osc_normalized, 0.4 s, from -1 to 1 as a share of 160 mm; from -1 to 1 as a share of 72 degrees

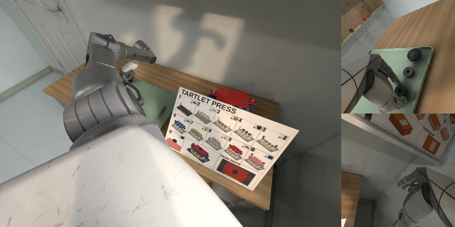R 573 -41 542, 0 0 -100, 100 0 0, 104, tips 9 -10 133, 25 112 135, 7 113 135, -11 113 131. L 269 859 21, 0 0 -100, 98 -17 0, 13, tips 15 -30 134, 17 -71 135, 7 -47 80, -11 -44 71. Base. Head 58 53. Camera 94 66 650, 32 51 -80, 84 -54 0

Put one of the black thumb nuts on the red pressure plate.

[0.002, 0.002, -0.001, 0.000, 0.000, 0.000, -1.00, 0.000, 0.000, 0.000, 0.000, 0.000, 0.000, 0.000, 0.000, 0.000, 0.000, 0.000, 0.000, 0.131, -0.177, 0.155, -0.001, 0.001, -0.078, 1.00, 0.001, -0.043, -0.010, 0.007, 0.045, -0.011, 0.001, -0.001, -0.027, 0.000, 0.000, -0.024, 0.000, 0.000, 0.000, 0.000, 0.000]
